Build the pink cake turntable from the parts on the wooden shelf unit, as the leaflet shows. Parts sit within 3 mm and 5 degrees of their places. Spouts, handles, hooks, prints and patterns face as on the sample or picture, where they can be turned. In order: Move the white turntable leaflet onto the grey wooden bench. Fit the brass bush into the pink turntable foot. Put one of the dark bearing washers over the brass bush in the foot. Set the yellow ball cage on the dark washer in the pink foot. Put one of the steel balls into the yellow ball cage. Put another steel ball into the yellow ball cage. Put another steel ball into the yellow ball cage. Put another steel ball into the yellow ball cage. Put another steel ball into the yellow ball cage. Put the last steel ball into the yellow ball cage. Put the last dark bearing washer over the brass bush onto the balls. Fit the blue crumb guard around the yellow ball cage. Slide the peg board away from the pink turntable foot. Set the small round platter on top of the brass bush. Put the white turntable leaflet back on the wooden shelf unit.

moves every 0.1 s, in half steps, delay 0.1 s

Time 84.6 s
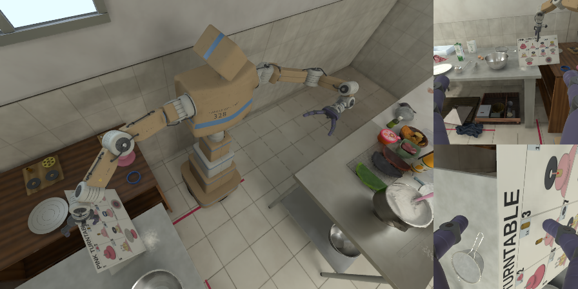C558 R370739289466591475573542554086t500448646i500551647e421660355 L643681403422507438438505579126t500575646i500426647e656677487

R477440543511480506500
R466464563515472509500
R459484575517468511500
R457496578517466511500
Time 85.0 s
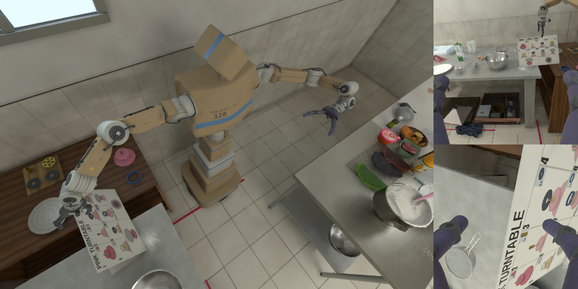C558 R364731300465591477559541570086t500448646i500551647e415653364 L643681403422507438439505579126t500575646i500426647e656677487

R454496581518466509500
R456496582518468509500
R456496582518468509500
R456496580517468511500
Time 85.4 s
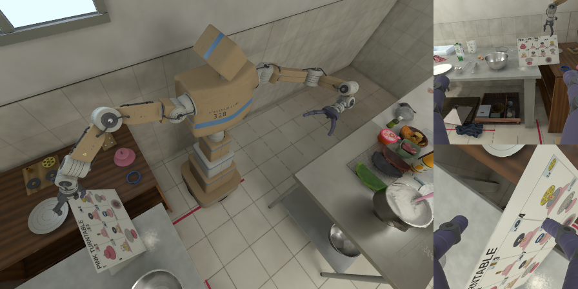C558 R354731316464591480537534587086t500448646i500551647e409648375 L643681403422507438438505579126t500575646i500426647e656677487

R456498580517466511500
R456498580518466509500
R456496580517468508500
R456496580515468509500
